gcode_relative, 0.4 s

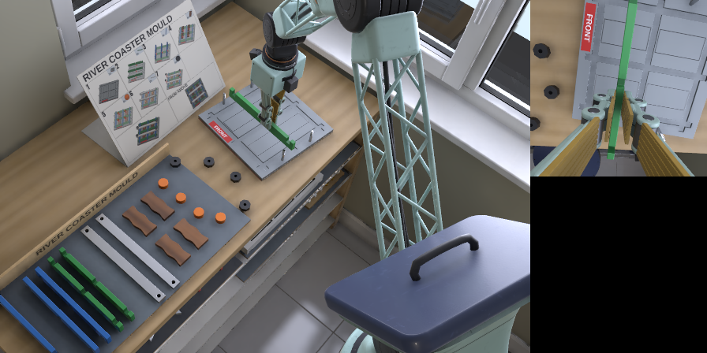R 688 -367 924, 0 2 -100, -10 -99 -2, 11. Camera 72 567 2289, 30 -47 -83, -76 -65 9

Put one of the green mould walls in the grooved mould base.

G91 G1 X2.6 Y-93.2 Z-3.3 A-0.1 B0.2 C-1.1 S0.0
